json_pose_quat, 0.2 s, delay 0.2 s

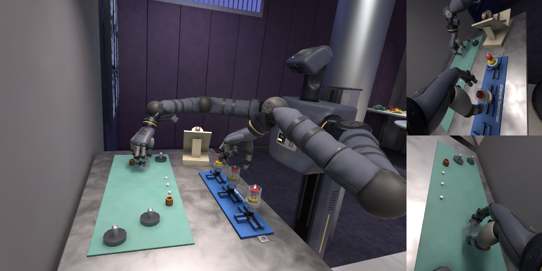R 668 -170 902, 0 0 -100, 61 79 0, 30, tips 15 22 125, 24 67 126, 6 68 126, -10 40 66, -22 39 60. L 410 107 990, 0 0 -100, -61 79 0, 55, tips 14 -12 124, 24 -82 126, 6 -82 125, -10 -41 60, -21 -40 54. Base. Camera 777 749 1281, -35 -90 -27, -94 34 8
{"right": {"position": [0.668, -0.170, 0.902], "rotation": [0.001, -0.323, -0.946, 0.001], "gripper": 0.030, "thumb": [0.015, 0.022, 0.125], "index": [0.024, 0.067, 0.126], "middle": [0.006, 0.068, 0.126], "ring": [-0.010, 0.040, 0.066], "little": [-0.022, 0.039, 0.060]}, "left": {"position": [0.410, 0.107, 0.990], "rotation": [0.000, -0.320, 0.947, -0.001], "gripper": 0.055, "thumb": [0.014, -0.012, 0.124], "index": [0.024, -0.082, 0.126], "middle": [0.006, -0.082, 0.125], "ring": [-0.010, -0.041, 0.060], "little": [-0.021, -0.040, 0.054]}, "base": [0.000, 0.000, 0.000]}

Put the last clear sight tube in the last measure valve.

{"right": {"position": [0.666, -0.169, 0.910], "gripper": 0.014, "thumb": [0.017, 0.042, 0.120], "index": [0.023, 0.056, 0.123], "middle": [0.006, 0.061, 0.123], "ring": [-0.010, 0.040, 0.060], "little": [-0.020, 0.040, 0.054]}, "left": {"position": [0.460, 0.119, 0.998], "gripper": 0.061, "thumb": [0.015, -0.009, 0.124], "index": [0.024, -0.085, 0.126], "middle": [0.006, -0.084, 0.125], "ring": [-0.010, -0.040, 0.065], "little": [-0.022, -0.039, 0.058]}}
